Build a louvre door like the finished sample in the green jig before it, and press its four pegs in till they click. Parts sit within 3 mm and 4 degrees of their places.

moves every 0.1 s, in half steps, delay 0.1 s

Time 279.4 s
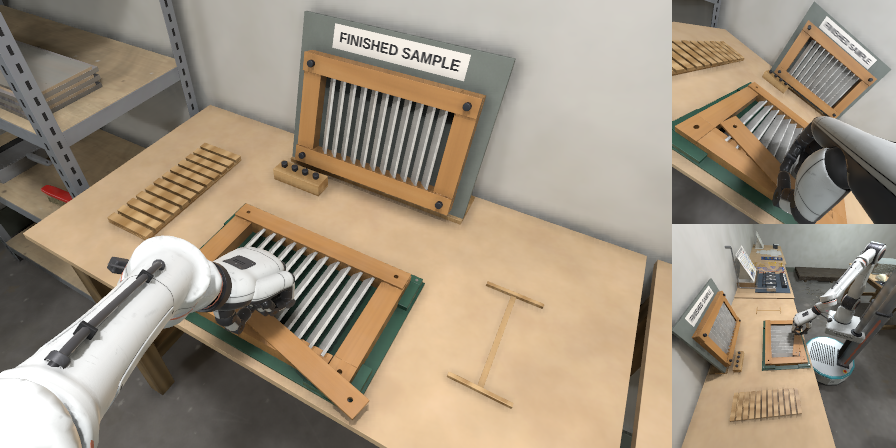C545 R463667360500600499549501587000t524556655i526575657m509562605r485557593l469556584e461552238

R499480498m500500495r500500496l501501496
R500480500m500500496r500501496l501501497
R502486499m500500497l500501497
Rr500501498
Ri500498499
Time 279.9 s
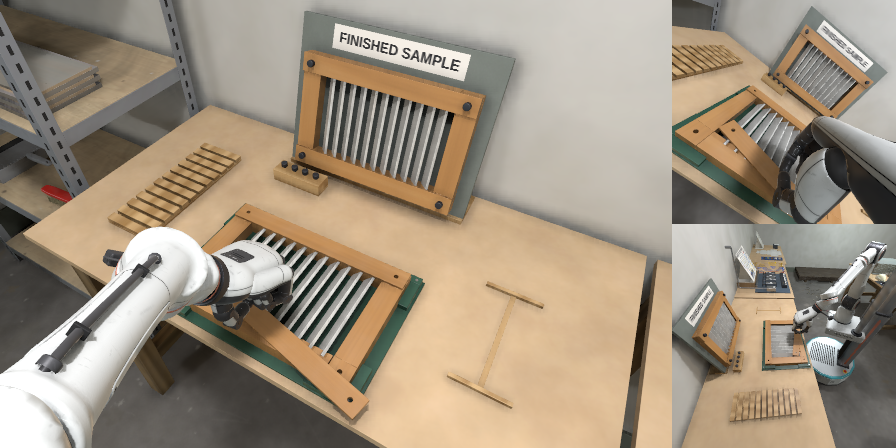C545 R463663360500600499549501587000t524556655i527574657m509562598r486558587l470557579e461552236

hold
Rt500502499i500499499
Rt500499502i500503504m500500502
Rt500485514i497522517m499500522
Rt499460522i497546522m497519556r500500502l501499501
Rt495440517i502560514m497560572r500499504l501499503
Rt498450506i509545502m497582551r500499507l501499505
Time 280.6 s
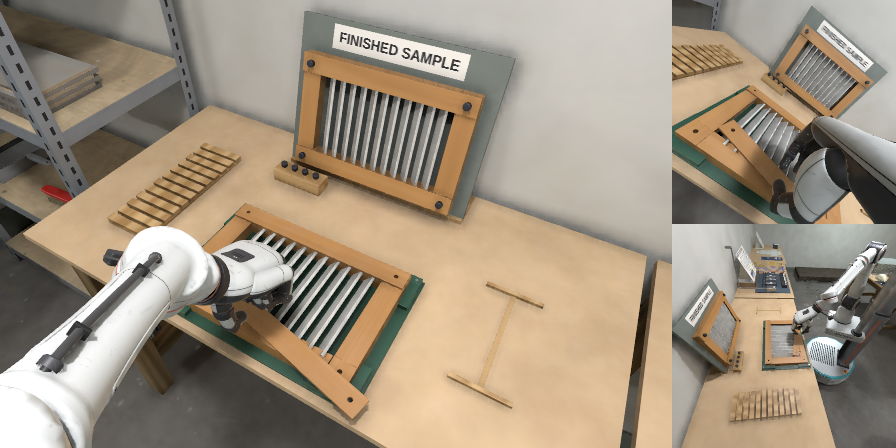C545 R463663360500600499549501587042t523527675i523612679m507570643r486558588l470557579e461552236

Rt499469498i508521498m503563519r500499504l500499505
Ri506510498m503527502r500500503
Rm503510500
Rt500501501i501500500m501500500
R501500497t500507501i500493500m500492499
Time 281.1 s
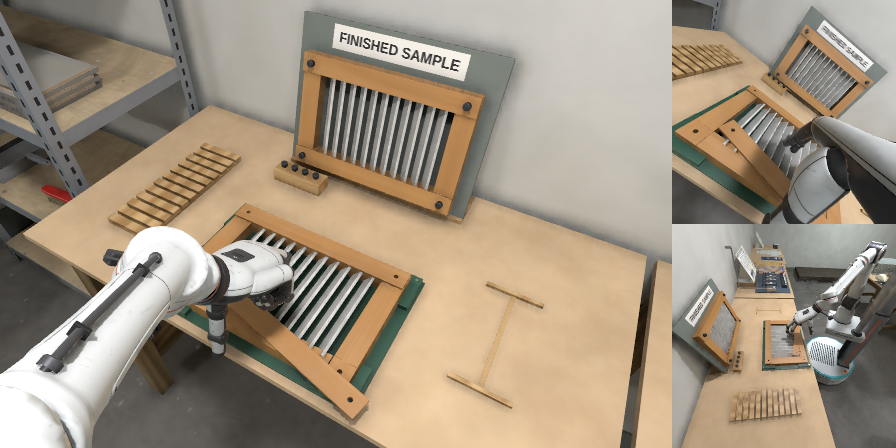C545 R463663360500600499549501587136t521485675i534647678m509648679r486557594l470555585e461552236

R504500495t500513501i500489500m500489499
R508498494500502500500t500514501i500490500m500489500
R513498491500504500500t500512500i500490500m500488500
R517500489500506500500t500511500i500488500m500488500
R519500488500506500500t500511500i500490500m500488500
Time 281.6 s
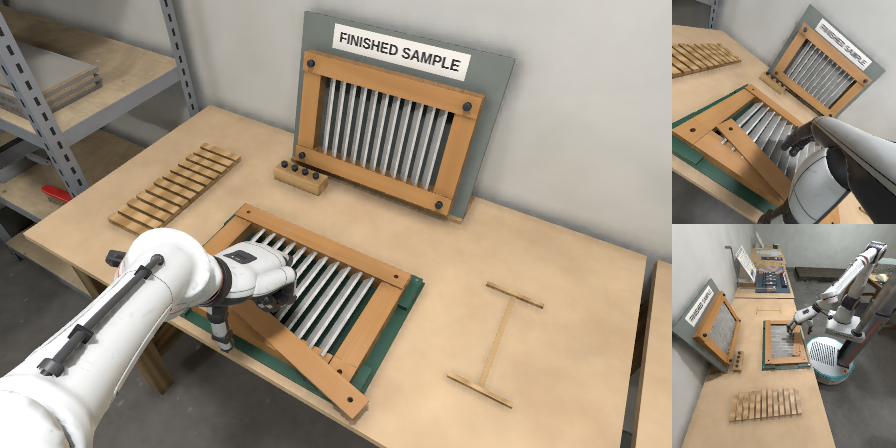C545 R465663359500600499551501586105t521503677i533630678m509630678r486557594l470555585e461552235

R519498488500506500500t500511500i500489500m500488500
R517498489500506500500t500510500i500489500m500488500
R518500486500506500500t500509500i500489500m500488500
R518502486499506498500t500509500i500488500m500488500
R519500488499506498500t500509500i500488500m500490500
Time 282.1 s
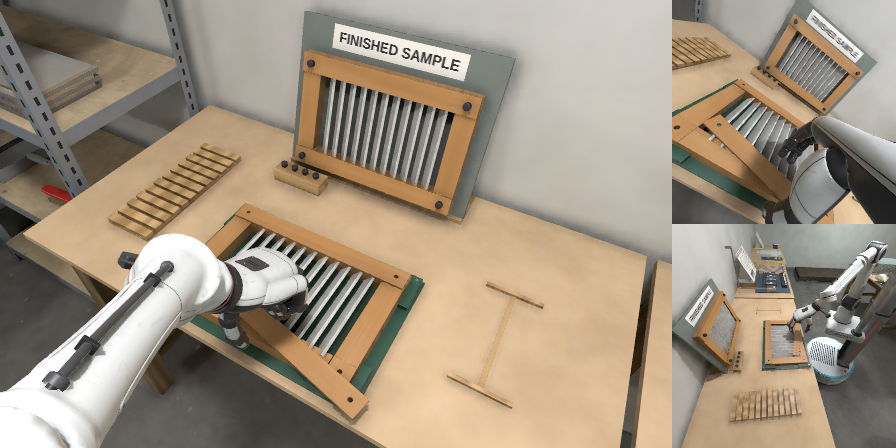C545 R470663356499600499556501583070t521520677i533612678m509610678r486557594l470555585e461552233

R519500488500506500500t500509500i500494500m500495500
R519500488500506500500t500500499m500499500
R519500488502506499500t500507499i500494499m500495499r500501498l501500498
R519498488502506499500t500502500i500498500m500499500r500501500l501500500
R518500486500506500500t500504500i500497500m500498500
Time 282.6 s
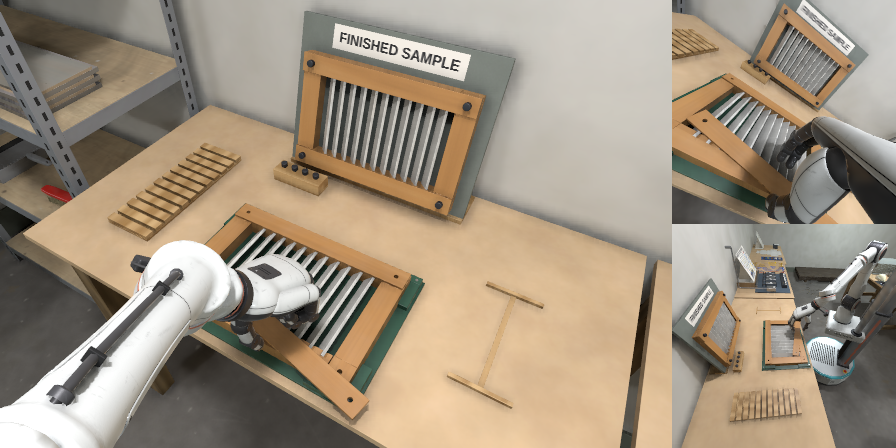C545 R475664353500600500560501580049t521530676i533600678m509600677r486557593l470555584e462552231

R518500486500506500500i500502500m500502500r500500501l500500501
R515500490499504498500m500501500
R512498492499504498500
R508500494
hold
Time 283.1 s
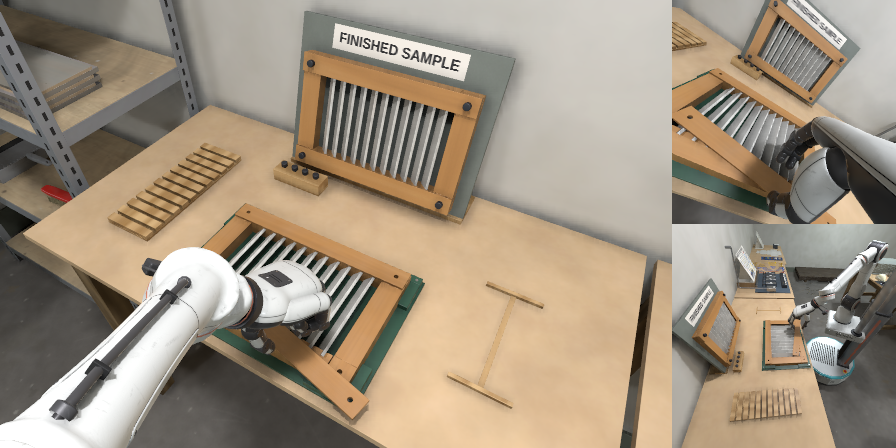C545 R479664351500600499564501577049t521532676i533602678m509601677r486558594l470555585e462552230

hold
hold
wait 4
R502504499
R502510499
R503516496
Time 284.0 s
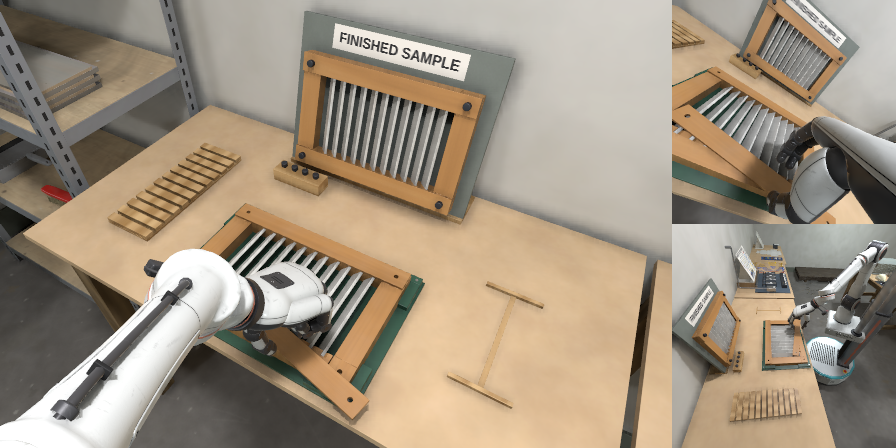C545 R479665351500600499564501577049t521532676i534602678m509601677r486558594l470555585e462552230

R503520496501502502500
R503518496
R501514497
R501510497
R501510497
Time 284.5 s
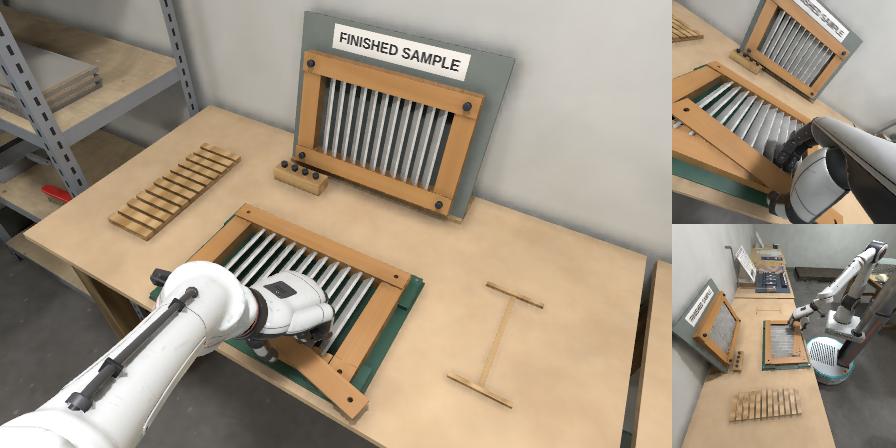C545 R479670350499600499565501576049t521532676i534602678m509601677r486558594l470555585e462552233

R501508497
R500506500
hold
hold
R501498497
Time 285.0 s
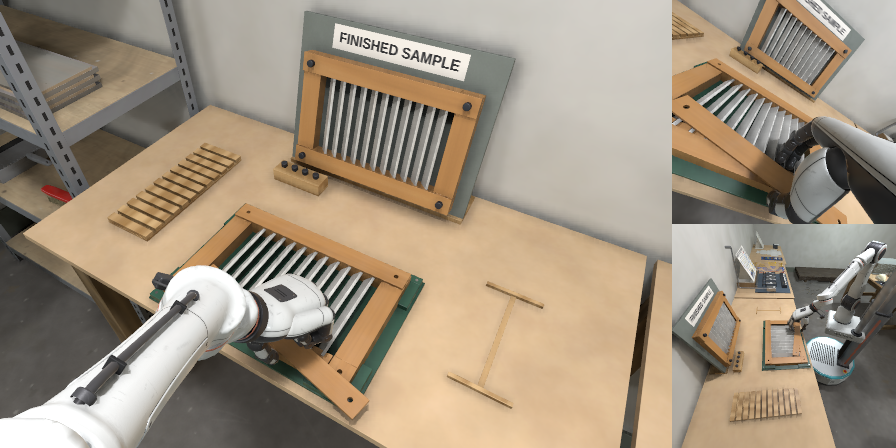C545 R479672350499600499565501576049t521532676i534602678m509601677r486558594l470555585e462552234

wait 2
Rt500501500i500498500m500498500
Rt500507500i500492500m500492500
Rt500511500i500489500m500489500
Rt500510500i500494500m500499500
Rt500501500i500501500m500499499r500500499l500500499
Rt501503498i499499498m500498498r500500496l500501497
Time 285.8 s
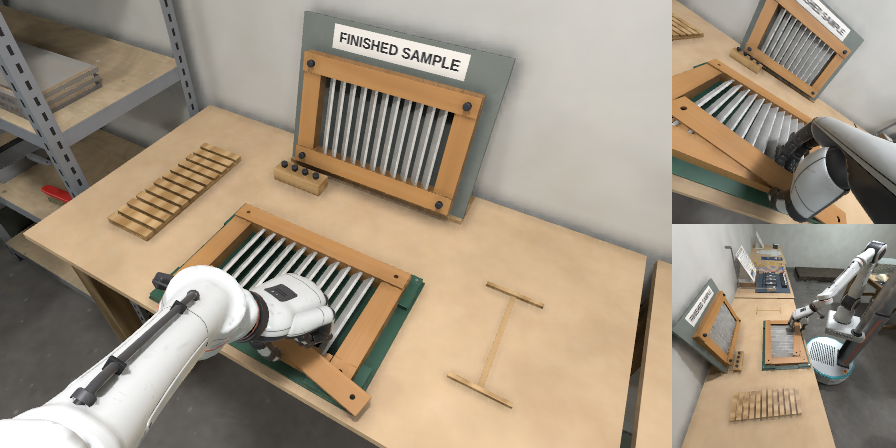C545 R480671350499600499565501576037t521538677i534596679m509597678r486557594l470555585e462552234

Rt501508498i499492498m500492498r500500496l501500496
R501496497t501509498r500500496l501501496
R501492497t501509499i499492499m500492499r500500496l501501496
R499486498t502511498r500500496l500501497
R496482500500498500500t502512498i499492499m499493498r500501496l500501497
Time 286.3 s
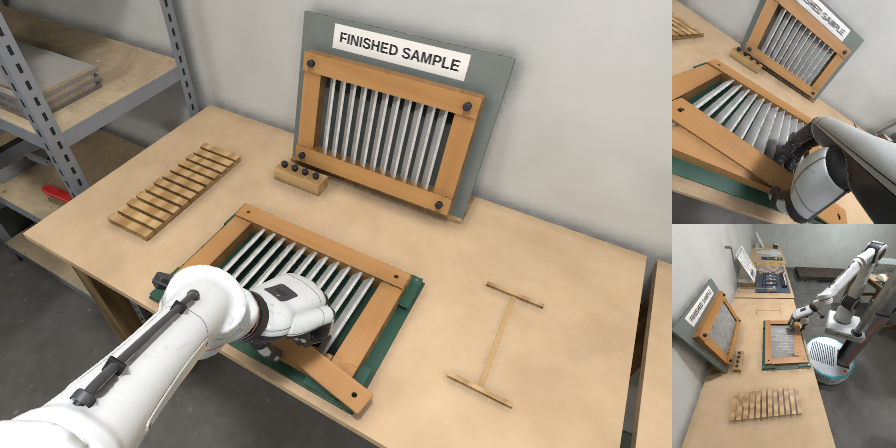C545 R480671350500600499565501576036t521538676i534595678m509595678r486557587l470557579e462552233

R490482503500494500500t502514497i499492498l500501497
R484486508500492500500t502515497m500493498r499501497l500501497
R476492514500488500500t502516496i499491498r499501497
R472496516500486500500t501517496i499491498l500501498
R474498515501486502500t501518495m499493497r500502498
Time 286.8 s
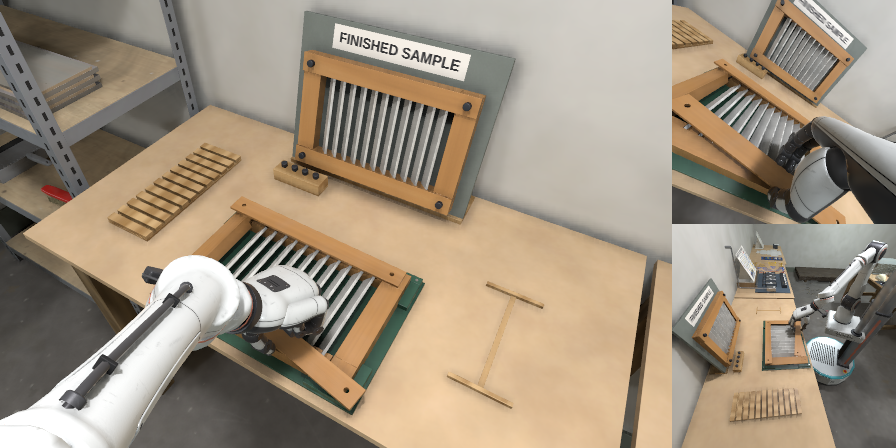C545 R475668352500600499559501581035t522538677i534594678m509594678r486559582l469558574e462552233

R476498514501486502500
R482498509501488502500i499490497r500502498l500500499
R488496506501492502500
hold
hold
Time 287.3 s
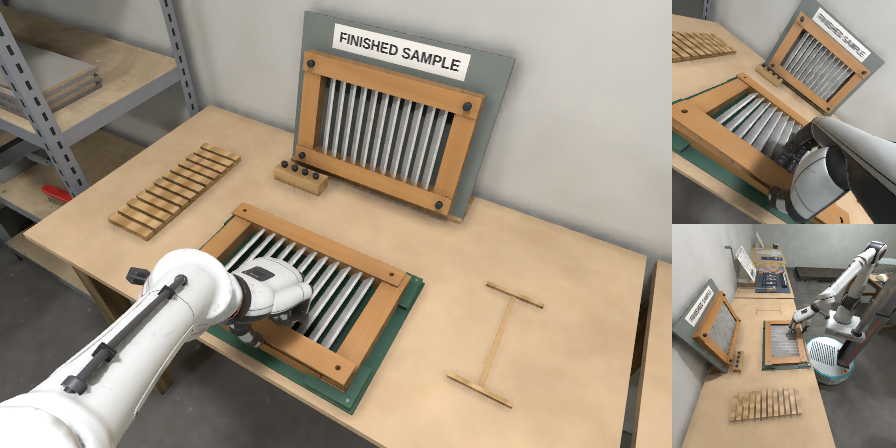C545 R470668356500600499550501586035t522538676i534594678m508594678r486561580l469559573e462552235

hold
hold
hold
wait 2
R502502499501498502500
R502504499504498503500
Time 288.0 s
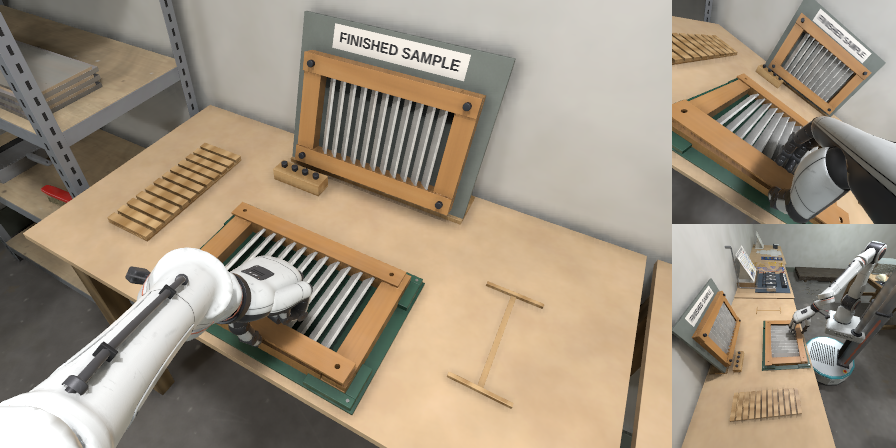C545 R470668356499600499550501586035t522538676i534594678m508594678r486561580l468559573e462552234

R503508496505496504500
R503508496503496505500
R504508498503498505500
R502510499
R501508497
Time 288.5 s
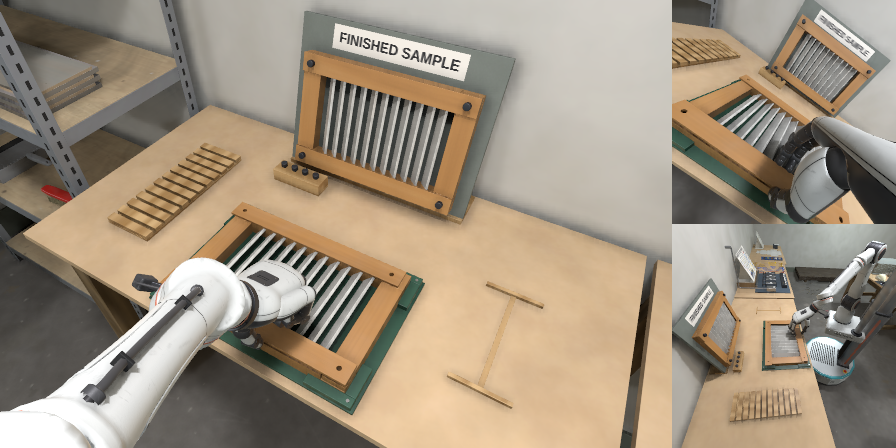C545 R471670356495600501548501588035t522538676i534594678m508594678r486561580l468559573e462552235

R499504498
hold
R502500499
hold
hold
Rt500513497i499493498m500495499
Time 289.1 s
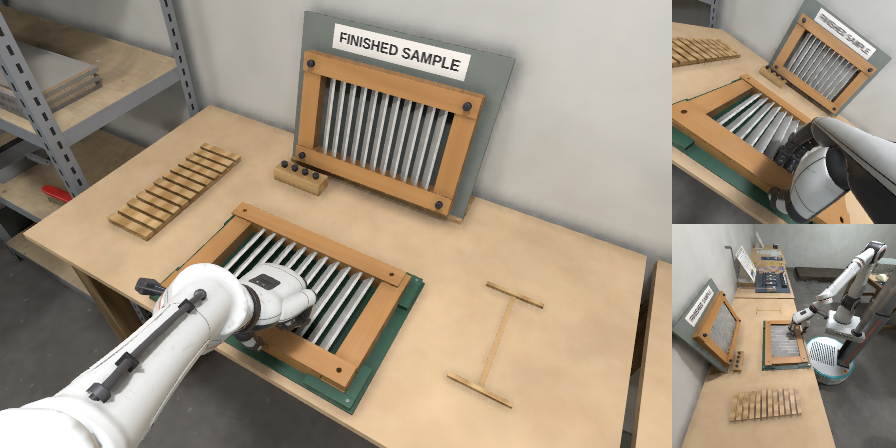C545 R471671356495600502548501588037t522537676i534595678m509594677r486561580l468559573e462552235

Rt500505499i500498499m500498499
Rt500499500i500501500m500501500
Rt500499500i500501500m500501500
Rt500498500i500502500m500502500
Rt500498500i500502500m500502500
Rt500497500i500503500m500503500
Rt500498500
Rt500499500
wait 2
R501494497
R501486497
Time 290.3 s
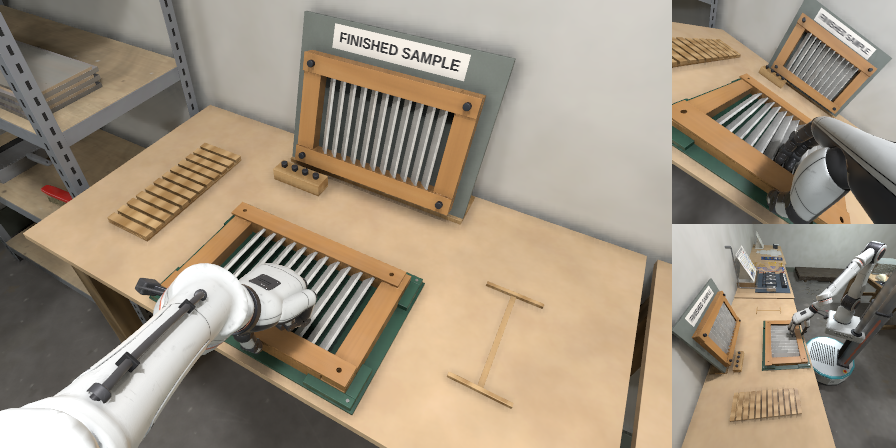C545 R471672356495600502548501588044t521533676i534599678m509598678r486561580l468559573e462552235

R499474498500498500500m500501500r500498503l500499502
R499464498r500499505l500499505
R501464497r500496507l501498504
R501472497r500498508l502498507
R499484498i500501500r500499507
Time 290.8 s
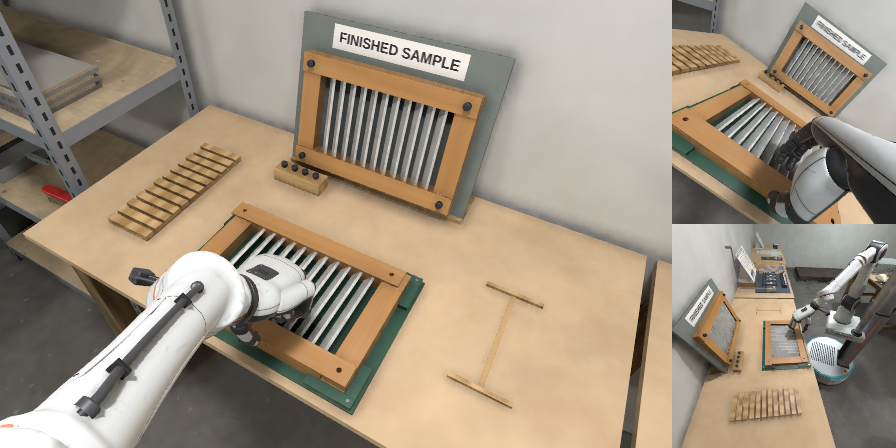C545 R470664356495600502547501588045t521533676i534599678m509599678r486557586l469557577e462552230

Rr500501505l501499506
R502498499r500500503l500500503
Rm500501500l500500502
Rt500503500i500497500m500498500
R506496499500504500500t500508500i500492500m500492500
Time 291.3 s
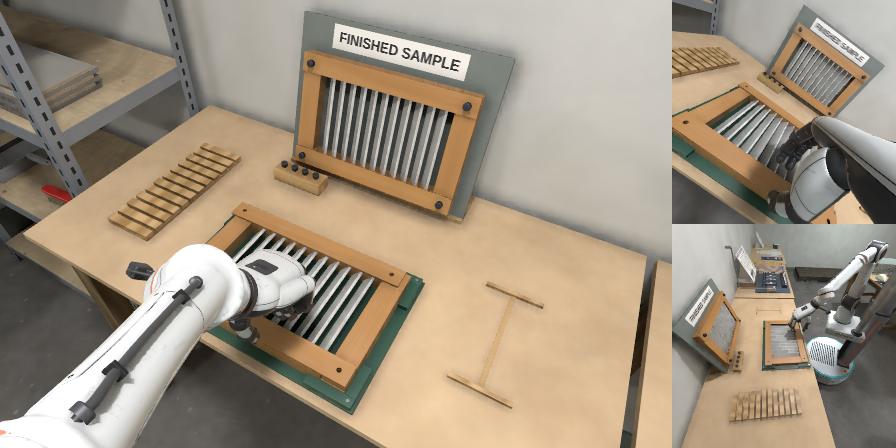C545 R470663356495600501547501588045t521533676i534600678m509600678r486557593l470556584e462552230

R516494501500508500500t500511500i500488500m500489500
R531494504500514500500t500511500i500488500m500488500
R546494506500522500500t500505500i500494500m500495500
R561496509500528500500t500503500i500497500m500497500
R570496509500532500500t500499500
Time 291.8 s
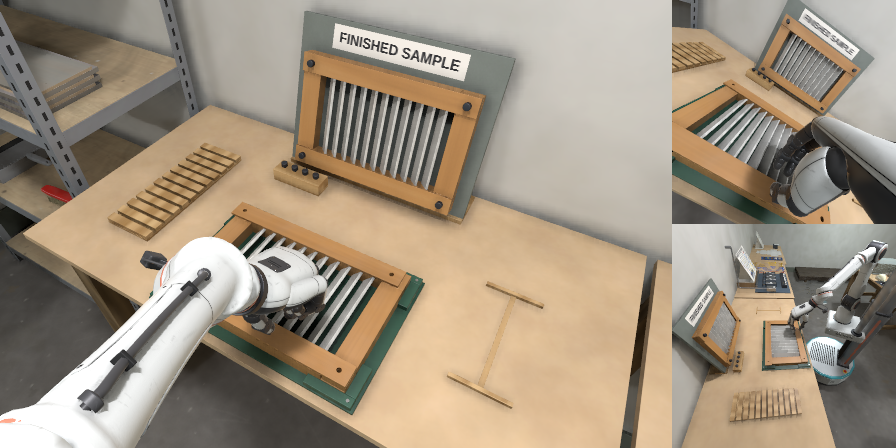C545 R478662357495600502559501581019t522546677i534586678m509586678r486557593l470556584e462552233

R567498508499532498500t500504499i499497499m500497499r500500499l501500499
R558498509501528497500t500502500i500499500m500499500r500500501l501500500
R544498507501520497500t500502500i500499500m500499500r499500500
R526498502501512497500t500505498i500497499m500498499r500500497l500500498
R513498500501506497500t499500500i500501500m500501500r500500501l500500501
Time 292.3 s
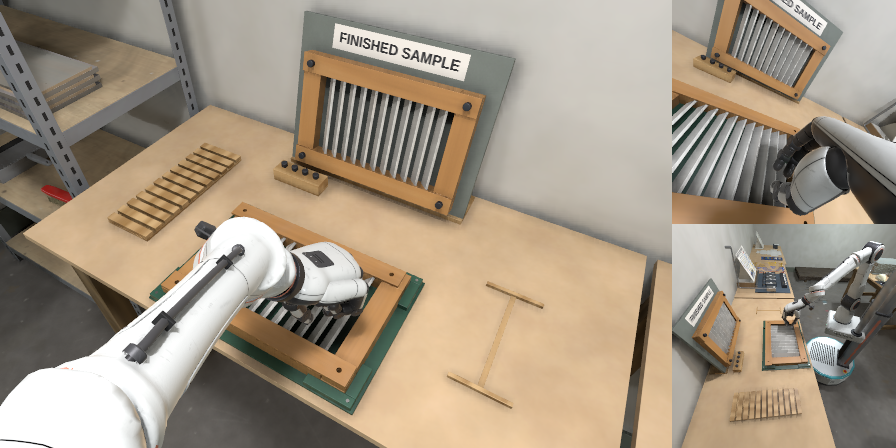C545 R493662360495600503576502565014t522548676i534584678m509584678r486557593l470556584e464553239

Rm500501501r500500501l500500501
hold
hold
R499498498
R499490498e501492502
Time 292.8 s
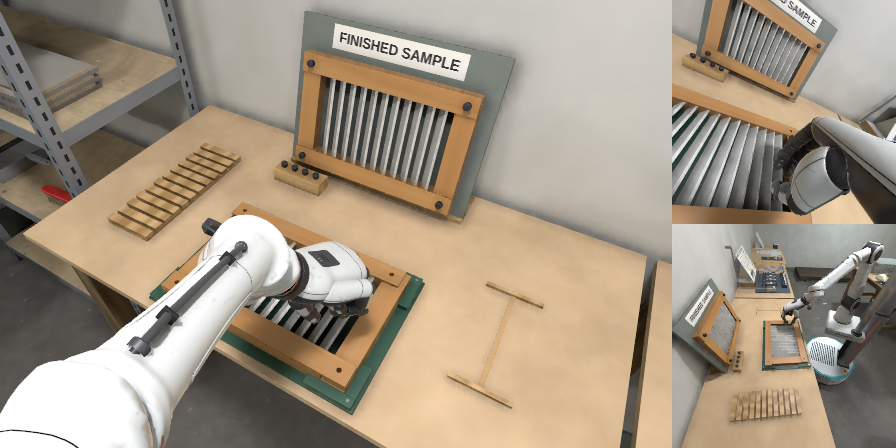C545 R494662360496600503577501563015t521548676i534585678m509585678r486557594l470556585e464553239

R499478498e501480502
R501464497e501466502
R501454497e500458500
R501444497e499456498
R499444498e499456498
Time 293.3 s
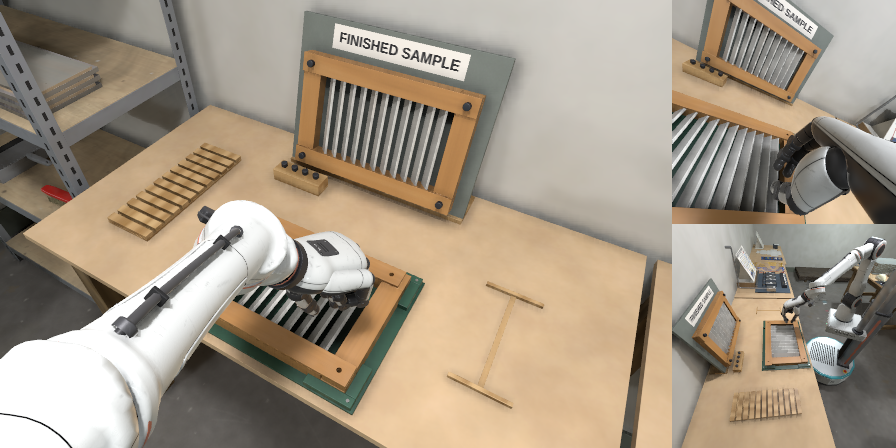C545 R494653360496600503577501563015t521548676i534585678m509585678r486557594l470556585e464544239

R501454497e501458502
R501458497e501458502
R501458497e501458502
R499456498e501458502
R501456497e501458502
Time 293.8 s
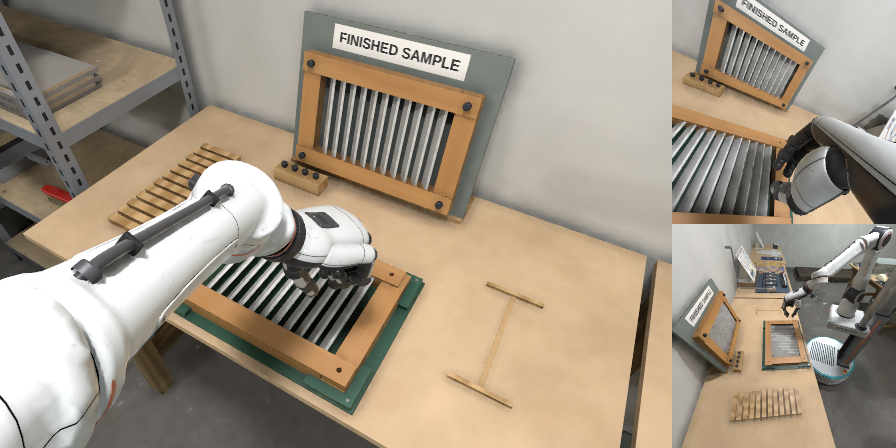C545 R494641360496600503577501564015t521548676i534585678m509585678r486557594l470556585e463532239

R501456497e501458502
R501458497e499458503
R499462498e500458504
R501474497e502462508
R501486497
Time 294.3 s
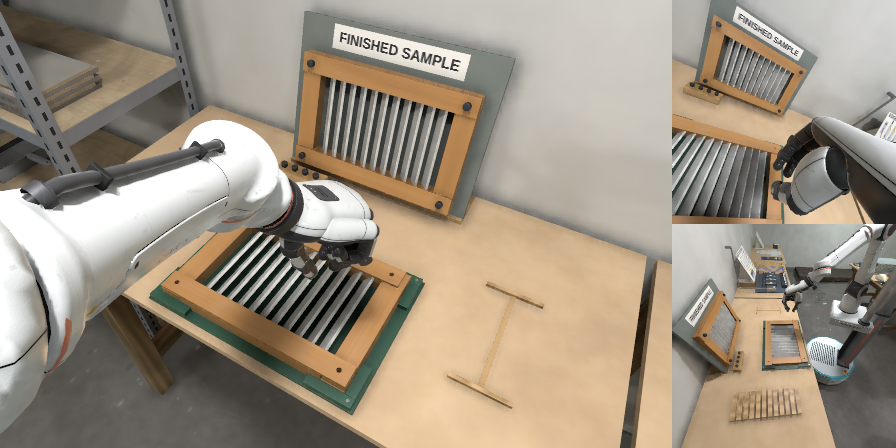C545 R494630360496600503577501564015t521548676i534585678m509585678r486557594l470556585e464521239

hold
hold
hold
hold
hold
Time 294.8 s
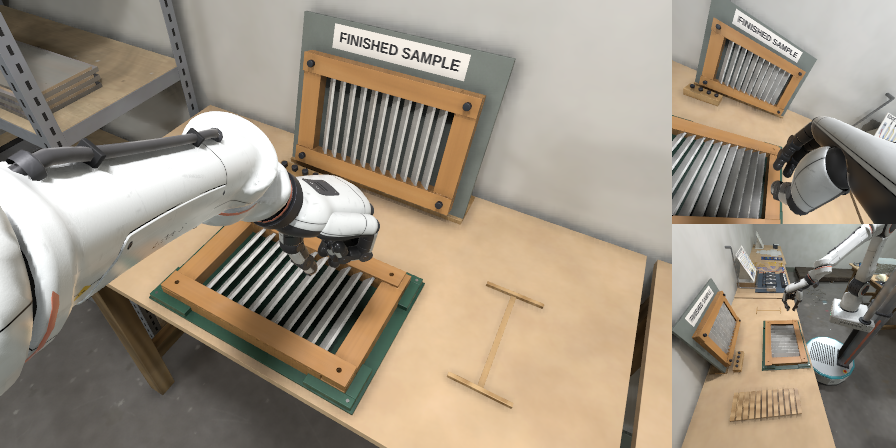C545 R494629360496600503577501564015t521548676i534585678m509585678r486557594l470556585e464520239

B500503500
B498509500
B497517500
B496525500
B495532500
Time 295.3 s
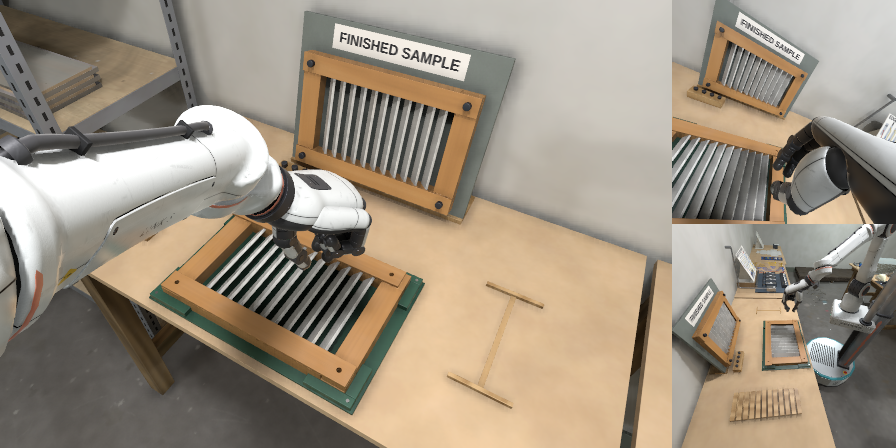C545 R490629365496600504577501564015t521548676i534585678m509585678r486557594l470556585e459520244

B493539500
B492546501
B491552501
B490557500
B490560500
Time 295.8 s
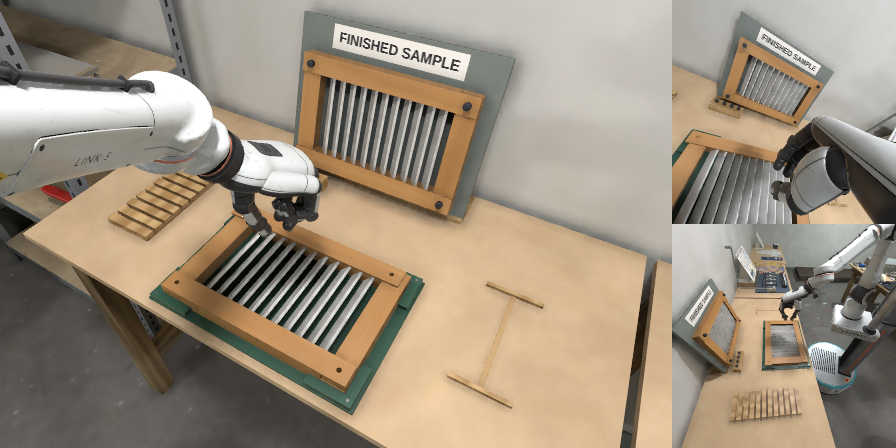C545 R471629383496600503577501564015t521548676i534585678m509585678r486557594l470556585e441520262

B489564500
B489567501
B488568501
B488570500
B488571500
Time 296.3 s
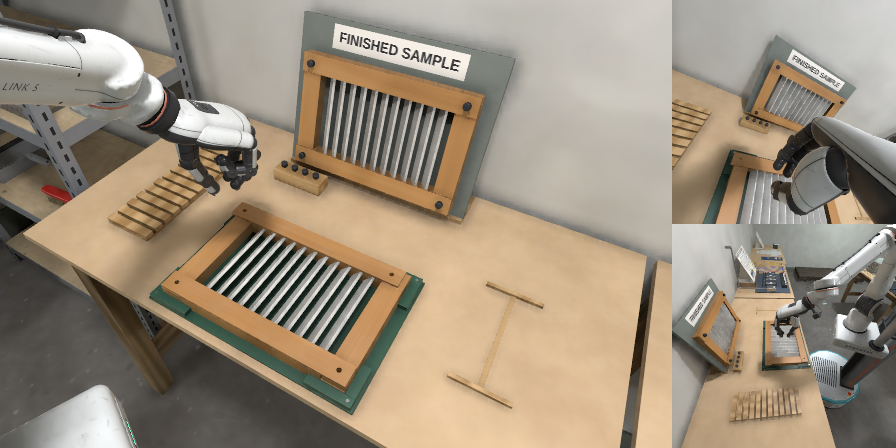C545 R445629409496600503577501564015t521548676i534585678m509585678r486557594l470556585e415520289

B488570501
B489568501
B489566500
B489563500
B490559500
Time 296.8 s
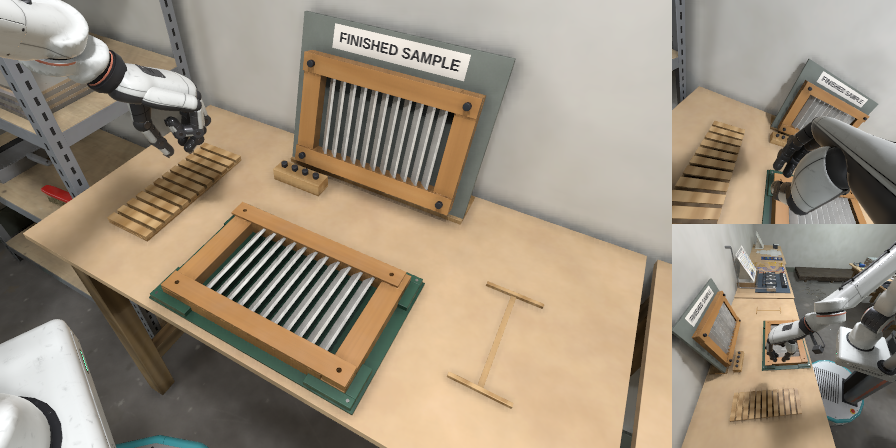C545 R419629436496600503577501564015t521548676i534585678m509585678r486557594l470556585e389520315

B491555500
R500500500 B492548500
B492543501
B493537501
B495530500
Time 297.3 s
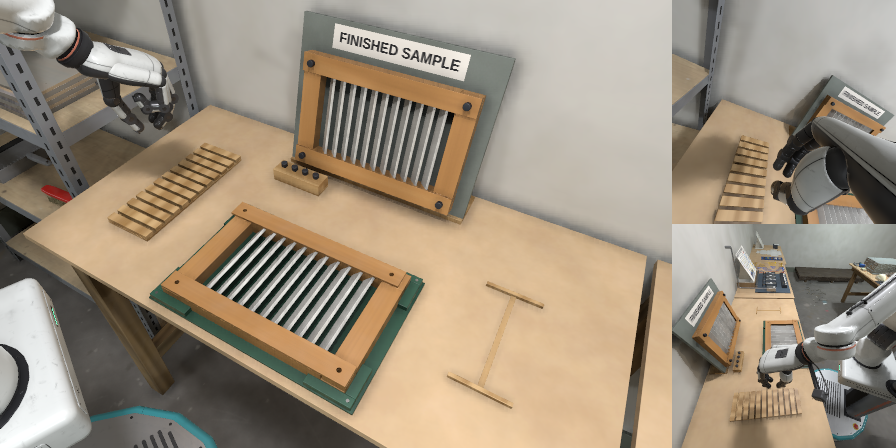C545 R400629455496600503577501564015t521548676i534585678m509585678r486557594l470556585e370520334

B497521500
B498514500
B499507500
R501498497
hold
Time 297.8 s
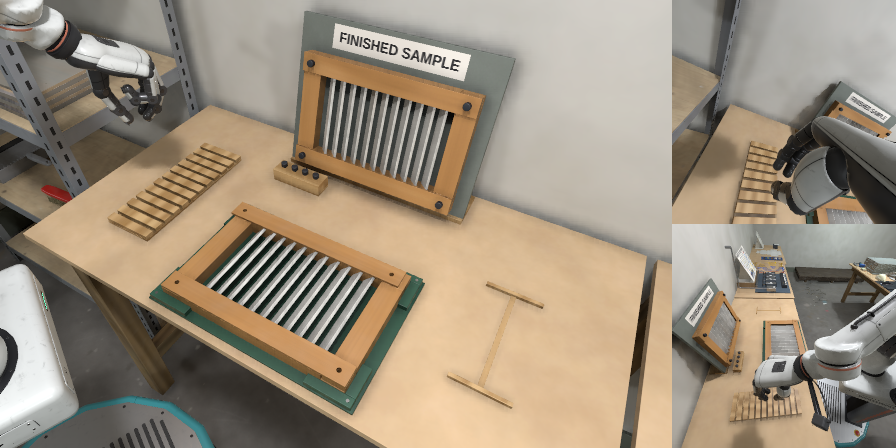C545 R396629459496600503577501564015t521548676i534585678m509585678r486557594l470556585e366520338

hold
hold
R512504501500506500500
R526510502499512498500
R546520506497520499500
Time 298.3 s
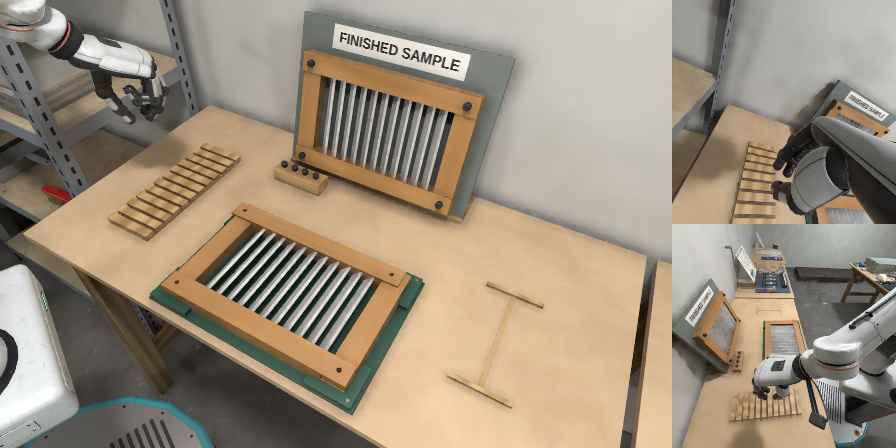C545 R398630460497600503579501561015t521548676i534585678m509585678r486557594l470556585e366521341

R564528510497530499500
R580534516495538498500
R591540516494542496500
R596542516495544496500
R596542516495546496500
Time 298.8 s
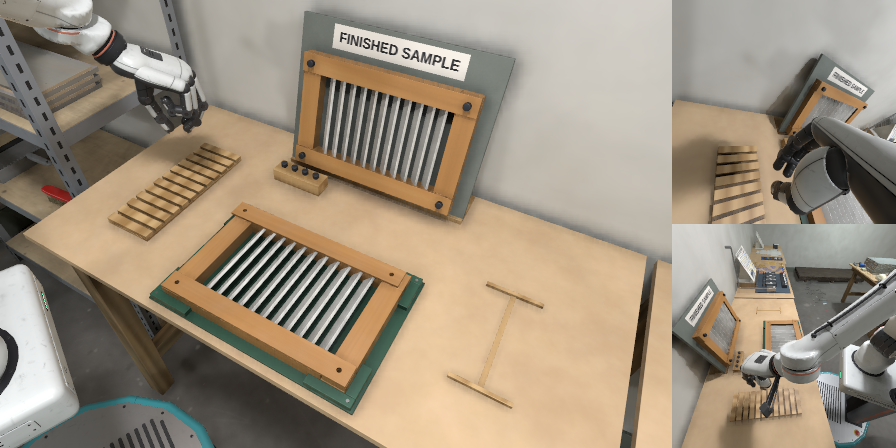C545 R419640464498600499595502530015t521548676i534585678m509585678r486557594l470556585e372527359

R596542516495546496500
R594542517494544496500
R596540516495544498500
R596540516495544498500
R596542516495544498500
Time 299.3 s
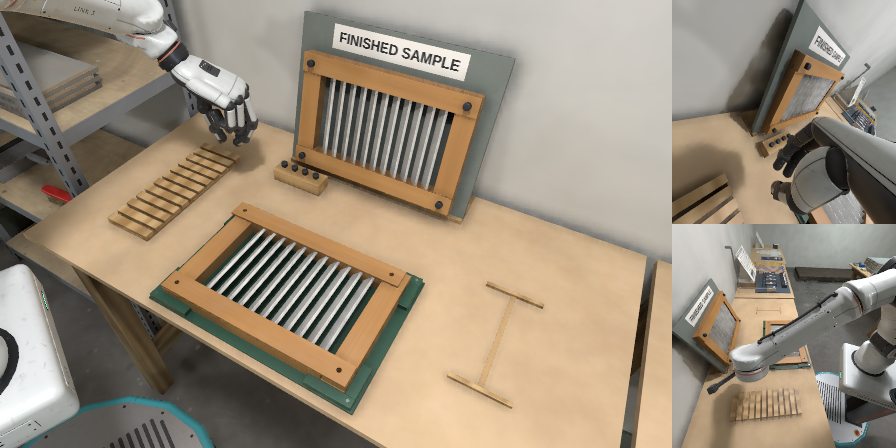C545 R445652469497600494599502488015t521548676i534585678m509585678r486557594l470556585e384543382

R594542517495542498500
R586536515496538497500
R573530510497532499500
R551522508497524499500
R533514503499516498500
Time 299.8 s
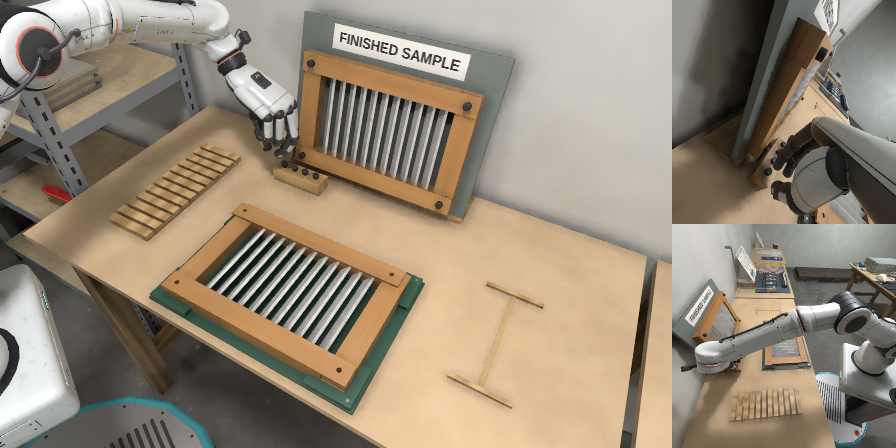C545 R466661472494599491590501456015t521548676i534585678m509585678r486557594l470556585e397568397

R514506502
hold
hold
hold
R499496498500500500500
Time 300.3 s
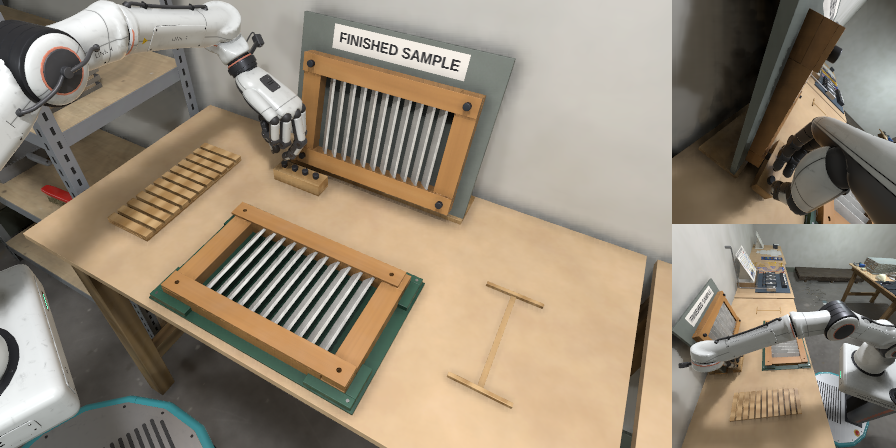C545 R468663473494599491588501453015t521548676i534585678m509585678r486557594l470556585e398572398

hold
hold
hold
R495498485501500497500t500494500i500506500m500506499
R486498469499500494500t500489500i500511500m500512499
R474498448499502489500t500484500i500515500m500516500
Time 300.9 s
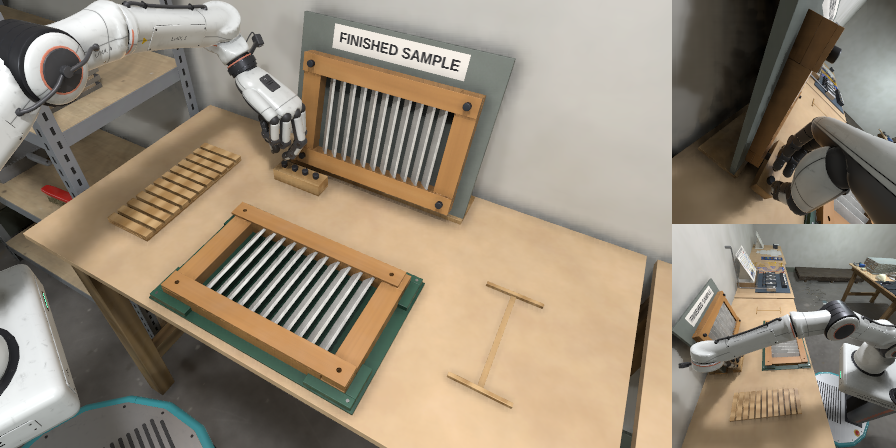C545 R468663471496599491588500453022t521545676i534588678m509588678r486557594l470556585e397567396

R462500430497502486500t500487500i500512500m500512500
R456498414495502482500i500507500m500507500
R453498407494502480500i500503500
R451500404494502480500
R451502404494504480500
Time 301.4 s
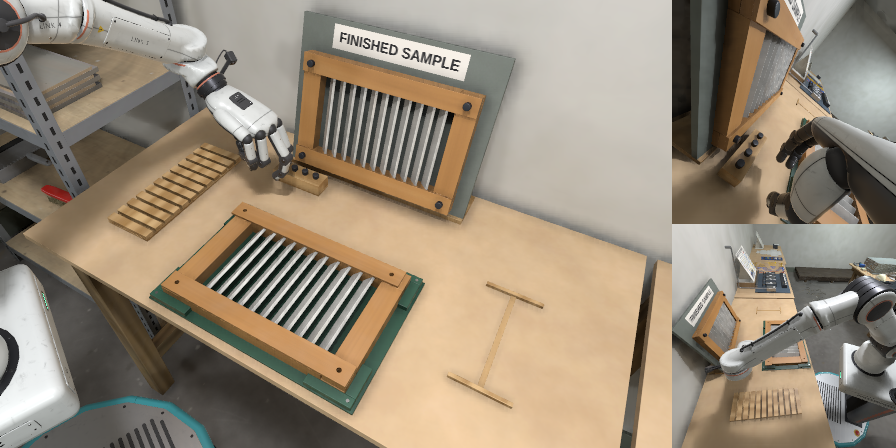C545 R458663451511599489587485452052t521530676i534603678m509603677r486557594l470556585e387547385

R457504416494504480500
R467506431495502485500
R478506453495502491500
R488504472495502496500
R495502489
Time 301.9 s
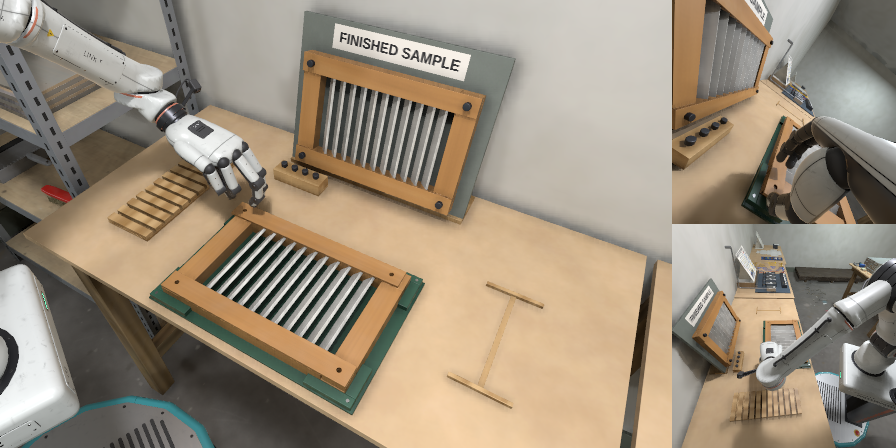C545 R449664433524596487583472452052t521530676i534603678m509603678r486557594l470556585e381541380

hold
hold
hold
hold
hold
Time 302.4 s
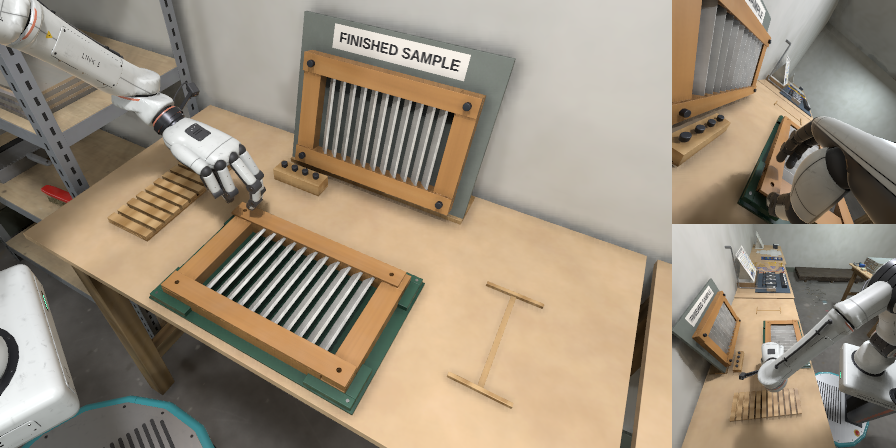C545 R449664432524596485583472452052t521530676i534603678m509603678r486557594l470556585e381541380

hold
R501504497
R501512497
R500518496
R500520496
R500516496
